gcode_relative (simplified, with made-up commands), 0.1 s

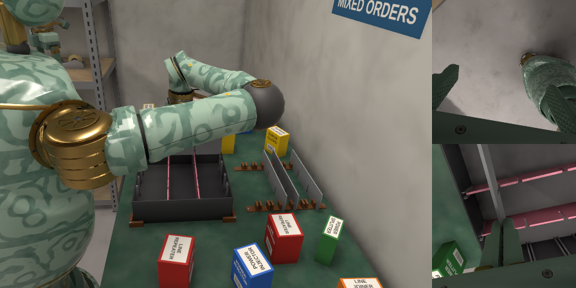R 446 -81 122, 0 0 -100, -66 -75 0, 2. L 339 461 232, 0 0 -100, 0 -100 0, 110. Base. Camera -82 -654 558, 67 56 -49, 66 -75 5

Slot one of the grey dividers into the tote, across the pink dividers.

T1 G91 G1 X0.0 Y-0.1 Z-8.0 A0.0 B0.0 C0.0 S0.0
